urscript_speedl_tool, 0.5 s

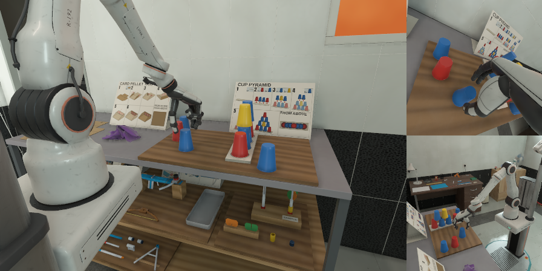R -86 293 940, 0 100 -1, 75 1 66, 77, tips 22 17 176, 33 115 178, 9 115 178, -14 57 94, -31 55 85. Base. Camera 1214, -1 34 94, 100 3 0

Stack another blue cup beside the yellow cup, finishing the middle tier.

speedl(in_tool([0.001, 0.000, 0.054, 0.00, 0.00, 0.00]), a=5)
rq_move(181)
set_thumb([0.000, 0.027, 0.000])
set_index([0.000, -0.025, 0.000])
set_middle([0.000, -0.027, 0.000])
set_ring([0.000, 0.000, 0.000])
set_little([0.000, 0.000, 0.000])
set_base([0.000, 0.000, 0.000])
